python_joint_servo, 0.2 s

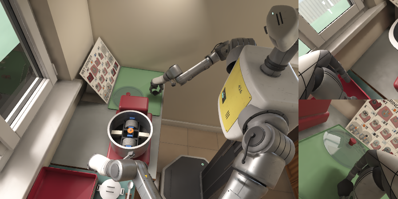R joints -14 58 -32 109 8 -33 50, 419 -431 51, 1 0 -100, 100 8 1, 19, tips 15 26 134, 17 75 135, 7 47 74, -11 43 66. L joints 28 53 -54 111 18 -48 52, 631 224 202, 16 -6 -99, -93 34 -17, 19, tips 15 -26 134, 16 -76 135, 7 -46 80, -11 -44 71. Torso joints 900. Base. Camera 433 550 1101, 2 -65 -76, -99 -12 8
right.servo_j([-0.252, 1.015, -0.566, 1.899, 0.145, -0.581, 0.881])
right.gripper.move(0.019)
right.move_thumb(0.015, 0.026, 0.134)
right.move_index(0.017, 0.075, 0.135)
right.move_middle(0.007, 0.047, 0.074)
right.move_ring(-0.011, 0.043, 0.066)
left.servo_j([0.493, 0.933, -0.939, 1.940, 0.322, -0.830, 0.901])
left.gripper.move(0.019)
left.move_thumb(0.015, -0.026, 0.134)
left.move_index(0.016, -0.076, 0.135)
left.move_middle(0.007, -0.046, 0.080)
left.move_ring(-0.011, -0.044, 0.071)
torso.move(0.900)
base.move(0.000, 0.000, 0.000)

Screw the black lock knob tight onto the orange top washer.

right.servo_j([-0.238, 1.134, -0.577, 2.040, 0.215, -0.627, 0.876])
right.gripper.move(0.004)
right.move_thumb(0.016, 0.046, 0.129)
right.move_index(0.019, 0.056, 0.130)
right.move_middle(0.007, 0.047, 0.071)
right.move_ring(-0.011, 0.044, 0.063)
left.servo_j([0.493, 0.932, -0.939, 1.937, 0.322, -0.829, 0.901])
left.gripper.move(0.020)
left.move_thumb(0.015, -0.025, 0.135)
left.move_index(0.016, -0.077, 0.135)
